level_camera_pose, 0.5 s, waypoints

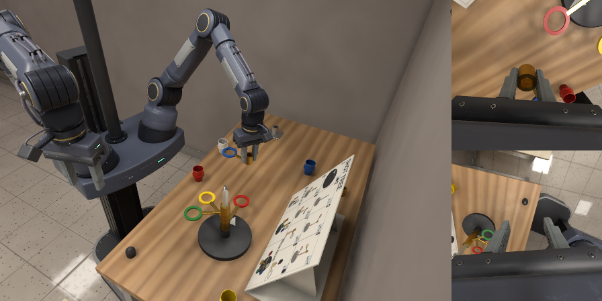R -297 456 470, 0 100 0, -98 0 21, 54. L 95 647 796, 0 100 0, -92 0 -38, 27. Base. Camera 816, 1 61 79, 100 -2 0
R426614368500600500402500521054 L524662449500600500408500462027 B500500500

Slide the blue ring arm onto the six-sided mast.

R426614367 L516650429500600501447500416019
